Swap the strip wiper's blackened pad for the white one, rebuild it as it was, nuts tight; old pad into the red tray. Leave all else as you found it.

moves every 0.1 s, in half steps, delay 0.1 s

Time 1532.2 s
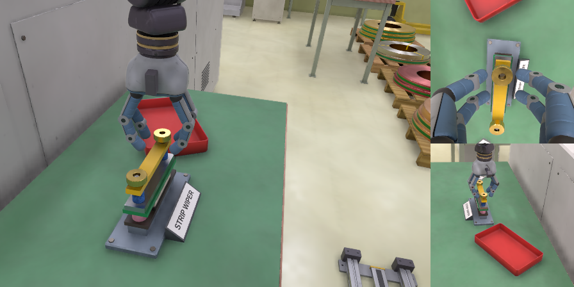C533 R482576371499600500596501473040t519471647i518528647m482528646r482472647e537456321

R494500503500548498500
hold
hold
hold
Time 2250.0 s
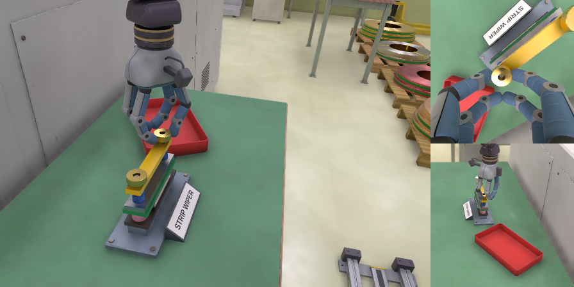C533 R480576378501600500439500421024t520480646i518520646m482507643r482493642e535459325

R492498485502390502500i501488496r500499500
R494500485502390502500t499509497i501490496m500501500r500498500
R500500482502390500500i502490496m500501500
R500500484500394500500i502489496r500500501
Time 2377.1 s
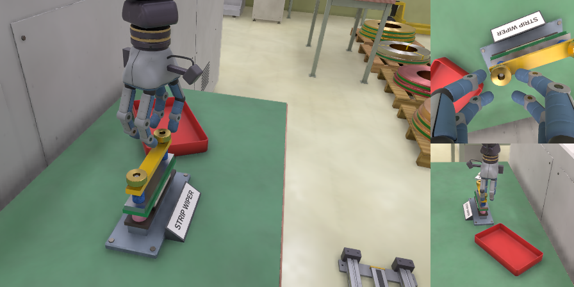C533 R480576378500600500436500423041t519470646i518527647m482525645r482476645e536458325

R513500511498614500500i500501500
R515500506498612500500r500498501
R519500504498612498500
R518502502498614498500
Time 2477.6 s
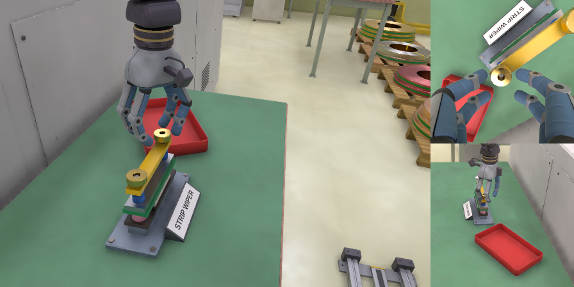C533 R481576380500600500415500448040t519472646i518528647m482527646r482473647e536458326

R517500504500618500500m500501500r500499500
R518500500500618500500
R518500496498616500500
R515500492498616500500
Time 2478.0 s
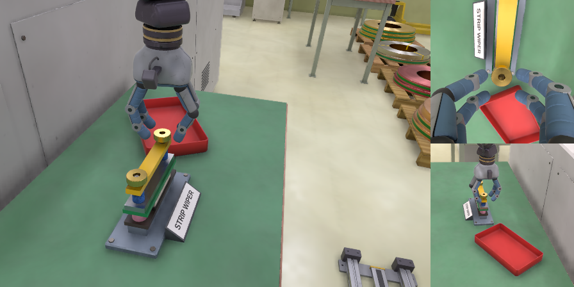C533 R485576380500600500404500527040t519472646i518528647m482528647r482472647e538457325

R513500490500616500500
R511500487500616500500
R508500485500608500500
R505500489498572500500
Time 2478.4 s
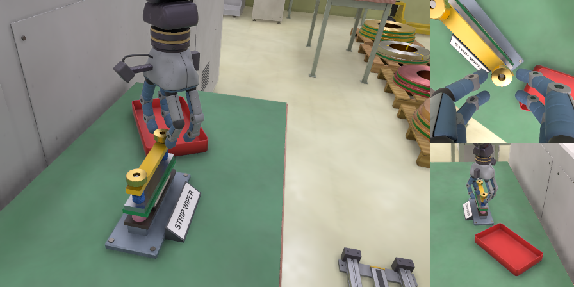C533 R487576378500600500453499588040t519472646i518528647m482528646r482472647e540456323

hold
R502500500500506500500
hold
R500500500
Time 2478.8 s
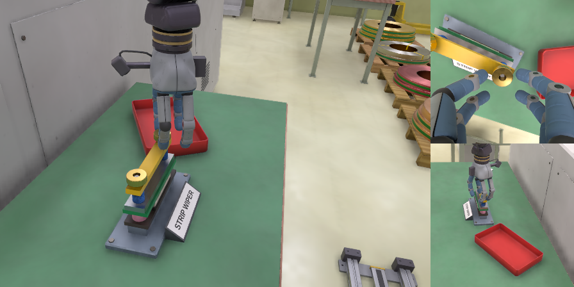C533 R488576377500600500474500597040t519472646i518528647m482528646r482472647e540455323

Rt500501500i500497499m500498500r500502500
Rt500504500i500494499m500495500r500505500
Rt500508500
Rt500504500i500495500m500495500r500505500
Rt500504500i500496500m500495500r500505500
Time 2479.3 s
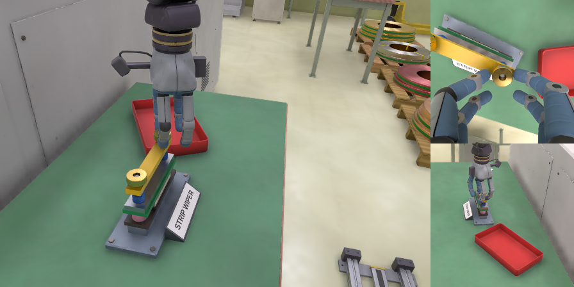C533 R488576377500600500474500597029t519478646i518523646m482523646r482477647e540455323

Rt500504500i500501500m500495500r500505500
Rt500501499i500497499m500498499r500502499
Rt500505498i500491497m500493497r500507497
Rt500508497i500484495m500488495r500512495
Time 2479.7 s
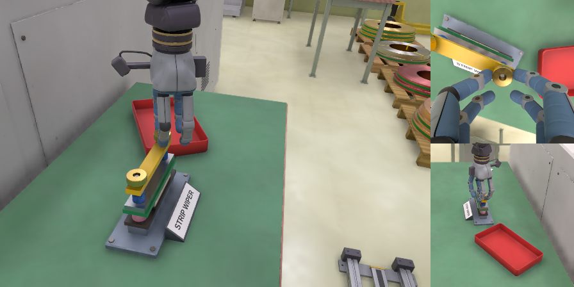C533 R488576377500600500474500597027t519479646i518522646m482519645r482482646e540455323

Rt500510497i500483494m500487495r500513495
R500500500500498500500t500511497i500483495m500490497r500510497
R500500502500490500500
R500498504500478500500
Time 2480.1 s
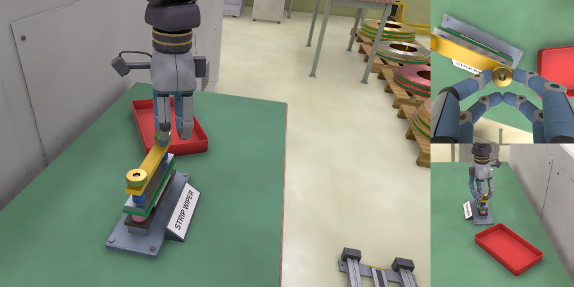C533 R488576377500600500473500596024t519481646i518521646m482507641r482493641e540455323

R499500506500458500500i500483494
R495500509500440500500t499510497i500485495m500499500r500501500
R493500511500418500500t499510496i500484494
R491500511502402500500i500485495
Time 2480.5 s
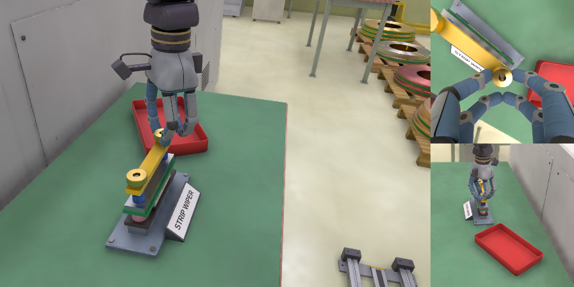C533 R487576379500600500437500578024t519480646i518520646m482507642r482493642e539456324

R487500510502396500500t499510497i500486496m500499500r500501500
R485500506502394500500t499509497m500500501
R487500508500394500500
R484500504500394500500i500487496r500500499
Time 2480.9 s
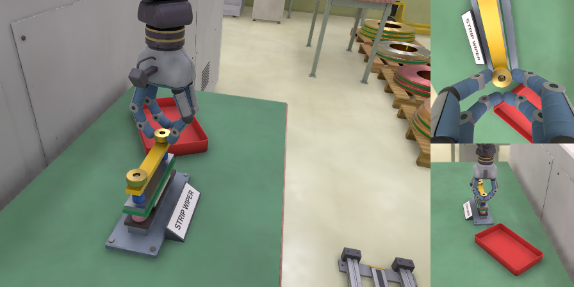C533 R484576380500600500401500516024t519480646i518520646m482508643r482493642e538458325

R484500500502394500500t499508497i500488496m500501500r500499500
R484498500502394502500t499507498i500490497m500502500r500497501
R485500494500394500500t499506498i501493498m500504501r500495502
R485500492500394500500t499507498i501491497m500502500r500498501
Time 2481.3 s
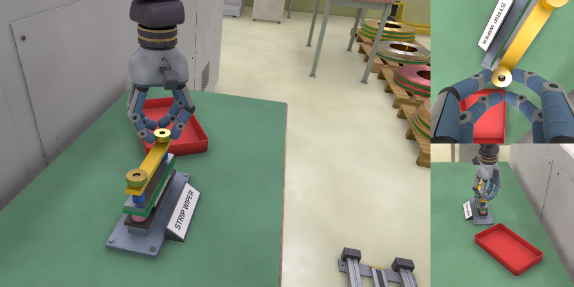C533 R481576380500600500412500453024t519480647i518520646m482509643r482492643e536458326

R486500487500392500500r500499500
R490498487502394502500t500509497i501489496m500499499r500502499
R492498487502394502500t500511496i501487495m500496498r500504498
R496500484500394500500i501488496m500497499r500503499
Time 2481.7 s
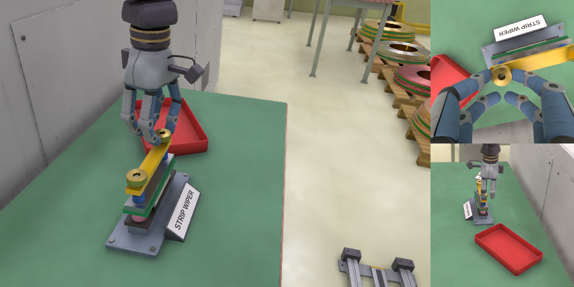C533 R479576377500600500475500403024t519479647i518520646m482510643r482491643e535458324

R500500484500394500500t499512496i501486495m500497499r500503499
R498500484500398502500i501485495m500497499r500503499
R502500486500412500500t499510496i501487496m500499500r500501500
R505500489500432500500t499511496i501487495
